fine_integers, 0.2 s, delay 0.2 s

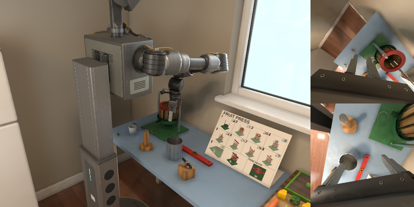R 355 -113 1007, -2 8 -100, 85 52 3, 110. L 499 299 1092, 0 0 -100, 47 -88 0, 27. Base. Camera -642 -1034 1667, 62 67 -40, 74 -68 1
35544,-11267,100652,-15072,-26893,-995,10963,49947,29926,109160,-30441,-7681,55,2671,0,0,0

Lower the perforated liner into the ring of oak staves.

31211,-17686,95510,-14132,-27942,-185,10963,49948,29963,109145,-30453,-7681,54,2671,1,-1,0
